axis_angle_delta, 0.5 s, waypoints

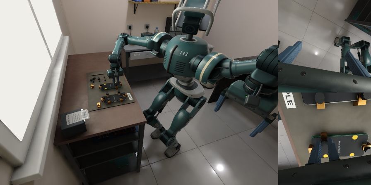R 407 -270 52, 0 0 -100, 100 -9 0, 16. L 304 465 318, 0 0 -100, 0 -100 0, 110. Base. Camera 736 529 649, -44 -64 -62, -84 54 4

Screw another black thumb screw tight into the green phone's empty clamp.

right position: -0.1 -0.1 -0.5; rotation: 0.00 0.00 -1.00 69.1; gripper: 0.8
left position: 0.1 0.0 0.0
base: 0.0 0.0 0.0
